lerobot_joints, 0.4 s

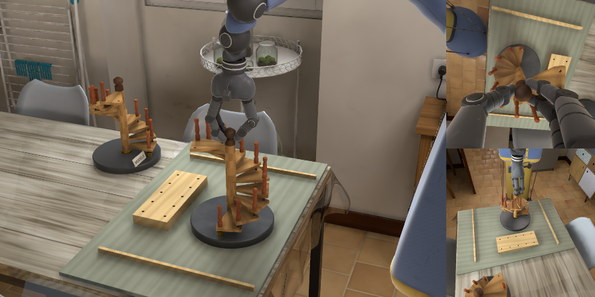R joints 121 23 -112 113 -70 18 158, 690 -26 1045, 7 0 -100, 93 35 6, 14, tips 0 -18 176, 15 19 178, -15 17 178. Torso joints 651. Base. Camera -166 1087 1735, 55 -69 -46, -79 -61 -3
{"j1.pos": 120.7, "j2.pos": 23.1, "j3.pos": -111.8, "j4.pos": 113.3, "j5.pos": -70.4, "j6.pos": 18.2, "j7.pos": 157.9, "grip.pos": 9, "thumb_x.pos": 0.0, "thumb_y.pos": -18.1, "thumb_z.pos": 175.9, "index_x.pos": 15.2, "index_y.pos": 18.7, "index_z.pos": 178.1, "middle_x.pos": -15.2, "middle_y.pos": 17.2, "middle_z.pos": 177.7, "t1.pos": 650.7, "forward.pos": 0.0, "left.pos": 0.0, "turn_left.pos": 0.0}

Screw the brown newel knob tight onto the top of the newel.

{"j1.pos": 121.0, "j2.pos": 23.0, "j3.pos": -112.2, "j4.pos": 113.3, "j5.pos": -70.1, "j6.pos": 18.3, "j7.pos": 159.8, "grip.pos": 0, "thumb_x.pos": 0.0, "thumb_y.pos": -8.1, "thumb_z.pos": 171.9, "index_x.pos": 15.2, "index_y.pos": 9.7, "index_z.pos": 174.0, "middle_x.pos": -15.2, "middle_y.pos": 10.1, "middle_z.pos": 174.6, "t1.pos": 650.7, "forward.pos": 0.0, "left.pos": 0.1, "turn_left.pos": 0.0}
